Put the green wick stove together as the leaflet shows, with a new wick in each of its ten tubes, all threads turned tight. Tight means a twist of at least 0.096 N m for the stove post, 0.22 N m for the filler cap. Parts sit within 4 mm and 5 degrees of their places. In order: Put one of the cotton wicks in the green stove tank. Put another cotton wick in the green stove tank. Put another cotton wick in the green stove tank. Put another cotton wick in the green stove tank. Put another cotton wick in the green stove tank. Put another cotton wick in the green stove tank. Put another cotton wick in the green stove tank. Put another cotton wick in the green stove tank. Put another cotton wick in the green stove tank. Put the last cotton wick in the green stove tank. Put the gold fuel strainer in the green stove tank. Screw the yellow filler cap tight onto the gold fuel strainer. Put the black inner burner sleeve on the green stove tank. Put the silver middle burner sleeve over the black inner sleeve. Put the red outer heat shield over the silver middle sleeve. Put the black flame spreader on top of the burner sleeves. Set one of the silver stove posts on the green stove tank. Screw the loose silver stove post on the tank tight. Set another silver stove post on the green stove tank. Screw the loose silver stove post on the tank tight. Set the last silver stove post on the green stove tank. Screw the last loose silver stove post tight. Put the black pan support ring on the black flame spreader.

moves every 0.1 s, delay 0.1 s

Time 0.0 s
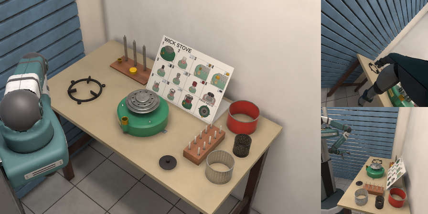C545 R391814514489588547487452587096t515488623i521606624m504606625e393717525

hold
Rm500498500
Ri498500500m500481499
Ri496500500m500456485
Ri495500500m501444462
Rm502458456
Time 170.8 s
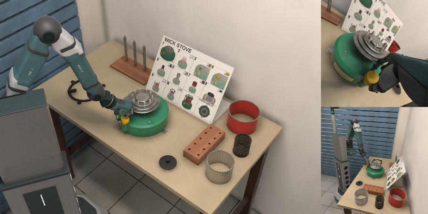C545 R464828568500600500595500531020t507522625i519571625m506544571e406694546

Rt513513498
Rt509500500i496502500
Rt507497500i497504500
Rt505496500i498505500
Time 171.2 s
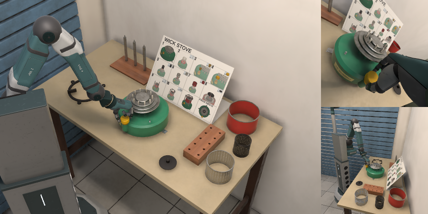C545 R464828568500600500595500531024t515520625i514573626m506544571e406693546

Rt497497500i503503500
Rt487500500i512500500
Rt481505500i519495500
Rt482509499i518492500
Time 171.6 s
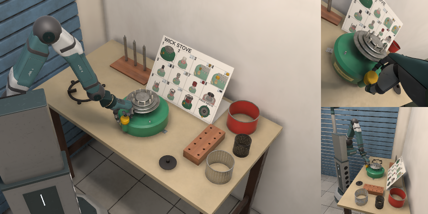C545 R464828568500600500595500530025t505518625i524574626m506544571e406693546

Rt490510499i510492499
Rt500512500i501491499
Rt508513500i496489498
Rt511509501i495491498
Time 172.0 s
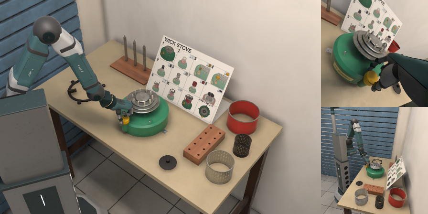C545 R464828568501600500595499530011t496528625i533565626m506544571e406693546

Ri494491498
Rt511508500i493492497
Rt513508499i493493497
Rt515507499i491493497
Rt517507498i491493497
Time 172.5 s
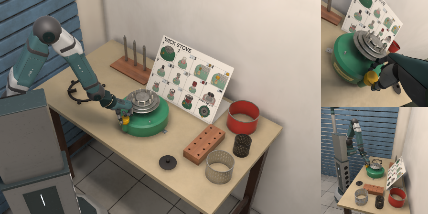C545 R464828568500600500595500530012t497527624i529566625m506544571e406694546

Rt518508499i490493498
Rt519509499i491492498
Rt518511499i493491498
Rt514499501i494502500
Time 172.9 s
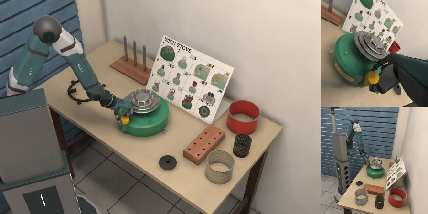C545 R464828569500600500595500531019t503522624i519570626m506544571e406694546

Rt513497501i496504500
Rt509496500i497506500
Rt500497500i500504500
Rt491499500i509501500
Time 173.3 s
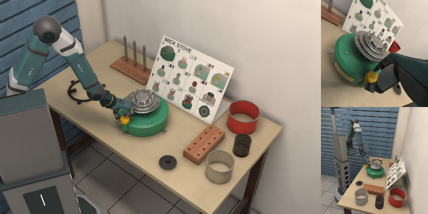C545 R464828568500600500595500531027t516518625i514576626m506544571e406693546

Rt482504500i516496500
Rt480508499i519492499
Rt486510499i513492499
Rt497511500i505492499
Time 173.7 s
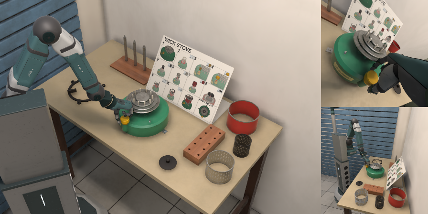C545 R464828567500600500595500530020t497522625i530569626m506544571e406693546

Rt506513500i498490498
Rt510513500i495488498
Rt511508501i495491498
Rt512507500i494491497
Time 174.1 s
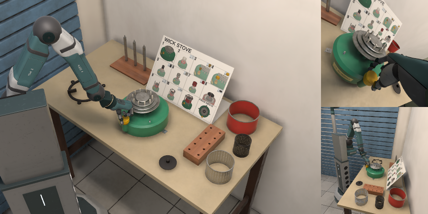C545 R464828568501600500595499530011t496529625i533565626m506544571e406693546

Rt513507500i493492497
Rt514507499i491493497
Rt517507499i491493497
Rt519507499i490493497
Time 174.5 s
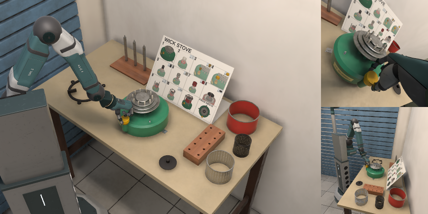C545 R464828568501600500595499531014t496527623i525568625m506544571e406694546

R500500499t521508500i491492498
Rt522509500i492491498
Rt517512498i495490498
Rt512510498i497492498
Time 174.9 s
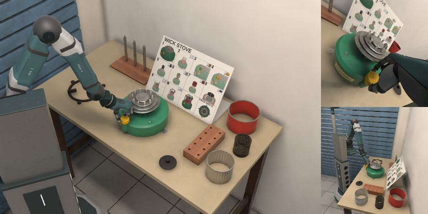C545 R464828569500600500595500531020t505522624i517571626m506544571e406694546

Rt512502500i498499500
Rt512496501i497505500
Ri497506500
Rt503497500
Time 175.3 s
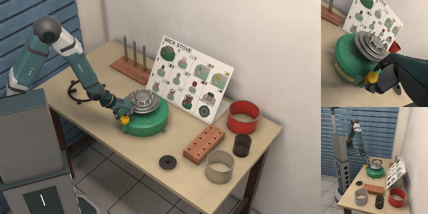C545 R464828568500600500595500531026t517518625i514576626m506544571e406694546

Rt499498500i500502500
Ri501500500
Rt501500500i500499500
Rt500500499i501500500m500500501
Rm500499503
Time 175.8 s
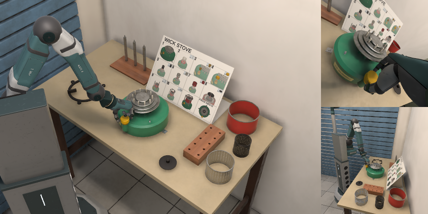C545 R464828568500600500595500530028t516517624i514577626m506544571e406694546

Rt499500500
Rt499505500i501494500m500500503
Ri500494500
Ri500494500
Rt500501500i500498500
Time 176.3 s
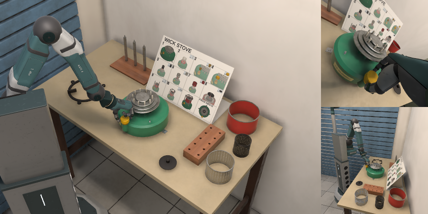C545 R464828568500600500595500530022t515520624i515572626m506543572e406694546

Rt500504499i501494499m500500499
Rt500509499i501490498m500500497
Rt500511498i501489497
Rm500500497
Rt500511498i501489498m500500497
Rm500500497
Rt501511498m500500497
hold
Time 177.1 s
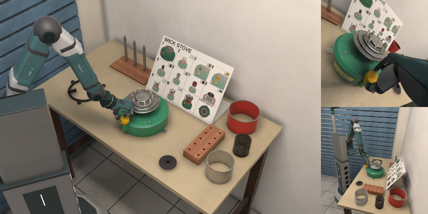C545 R464828568500600500595500530021t515521624i515572625m506543568e406694546

Rm500500497
hold
Rm500500497
hold
hold
Rm500501498
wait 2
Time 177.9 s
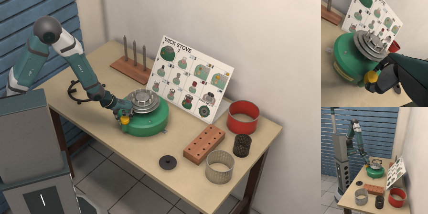C545 R464828568500600500595500530022t515521624i515572625m506544563e406694546

Rt501509499i501492499m500500501
Rt500498500i500502500m500499503
Rt499495500i501505500m500499504
Rt494496500i506504500
Rt486500500i513500500m500500502
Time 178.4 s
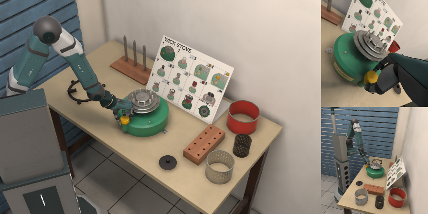C545 R464828568500600500595500530027t514517624i517576626m506543566e406694546

Rt482506500i518494500m500500502
Rt484508500i515492500m500500502
Rt493510500i508493500
Rt503512500i500491499m500500501
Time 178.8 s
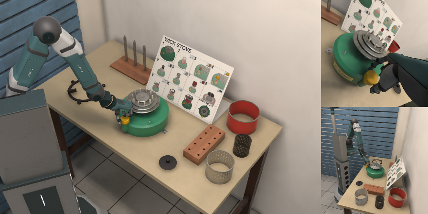C545 R464828568500600500595499530016t495524625i533567626m506543569e406694546

Rt509514499i495488497m500500501
Rt511509500i494491497
Rt511508500i494492498m500500501
Rt512507500i493493498
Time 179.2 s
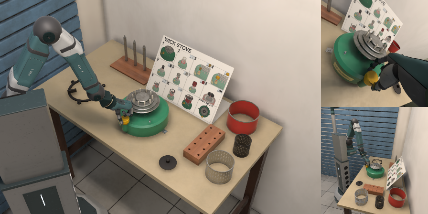C545 R464828568500600500595500530011t496528624i532564625m506543569e406694546

Rt514507499i492493497
Rt516507499i491494497
Rt518507499i490494497
Rt517509498i490493497
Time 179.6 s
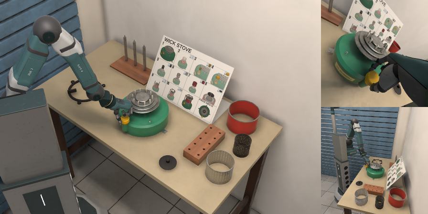C545 R463828569501600500595499531017t503524624i525568626m506543570e406694546

Rt516510498i490491497m500500501
Rt516511498i493490498
Rt512500500i495502500
Rt511498500i497504500
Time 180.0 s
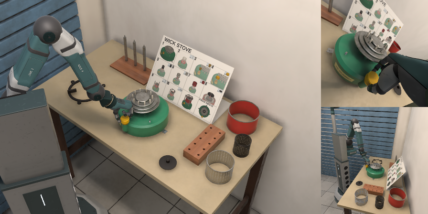C545 R464828569501600500595500531022t515520624i516572626m506543571e406694546

Rt504496500i497506500
Rt497496500i501504500
Rt489499500i510501500
Rt481504500i517496500
